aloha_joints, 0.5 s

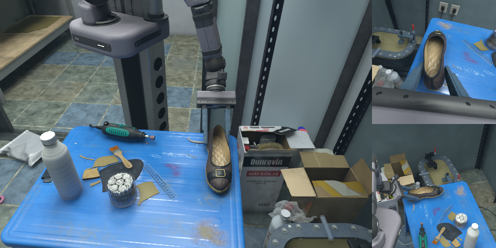R joints -108 72 91 90 -50 158, 113 504 34, 67 41 -62, 53 -85 1, 59. Torso joints 612. Camera 710 777 620, -66 -43 -62, -54 84 -1
[-1.891, 1.264, 1.592, 1.575, -0.872, 2.760, 0.46, 0.612]

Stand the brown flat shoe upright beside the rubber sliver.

[-1.892, 1.299, 1.564, 1.567, -0.875, 2.772, 0.39, 0.612]
